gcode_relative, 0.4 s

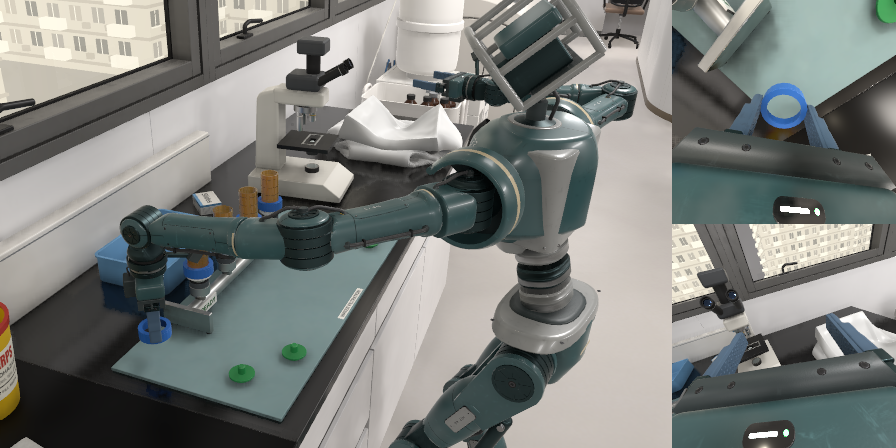R 492 -427 1195, 100 1 -1, 1 -100 1, 110. L 480 592 928, 1 -1 -100, -79 61 -2, 58. Base. Camera -373 1225 1662, 51 -73 -45, -81 -59 3

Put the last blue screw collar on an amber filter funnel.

T2 G91 G1 X-29.2 Y-51.1 Z64.1 A0.3 B-0.3 C-6.7 S48.5
